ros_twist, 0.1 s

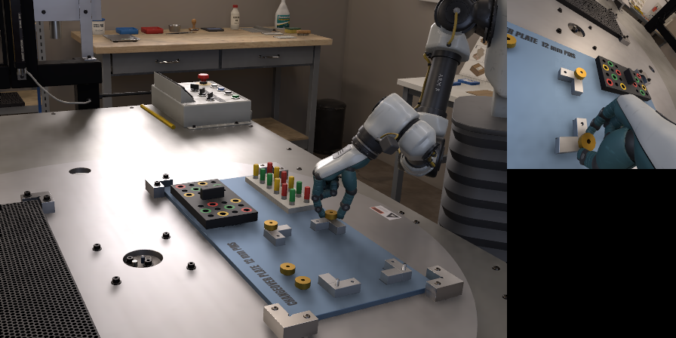R 461 -363 42, 0 0 -100, 26 -97 0, 10, tips 16 29 124, 16 63 125, 6 45 63, -10 43 56, -22 42 51. Base. Camera 1616 -157 533, -90 -29 -33, -32 95 4

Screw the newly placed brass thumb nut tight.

twist: {linear: {x: 0.005, y: 0.000, z: -0.002}, angular: {x: 0.00, y: 0.00, z: 0.00}}
gripper: {position: 0.014}
thumb: {thumb_x: 0.003, thumb_y: -0.016, thumb_z: 0.001}
index: {index_x: 0.001, index_y: 0.024, index_z: 0.002}
middle: {middle_x: 0.000, middle_y: 0.000, middle_z: 0.000}
ring: {ring_x: 0.000, ring_y: 0.000, ring_z: 0.000}
little: {little_x: 0.000, little_y: 0.000, little_z: 0.000}
cmd_vel: {linear: {x: 0.000, y: 0.000}, angular: {z: 0.00}}
